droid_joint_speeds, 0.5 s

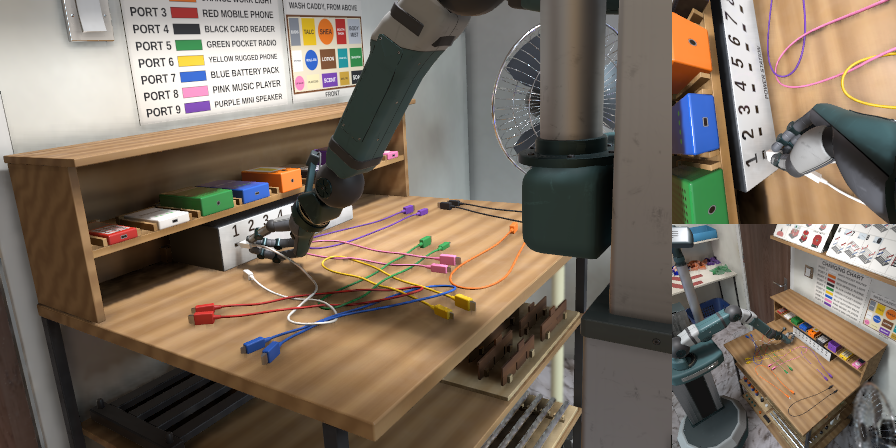R joints -86 69 75 -16 138, 103 771 829, -34 93 -15, 54 6 -84, 1, tips 14 38 123, 23 53 125, 6 55 126. Torso joints 645. Base. Camera -608 7 1117, 75 61 -25, 61 -79 -8

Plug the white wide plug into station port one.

[0.00, 0.03, -0.05, 0.02, 0.00, 1.00, 0.000, 0.000, 0.000, 0.000, 0.000, 0.000, 0.000, 0.000, 0.000, 0.000, 0.000, 0.000, 0.000]
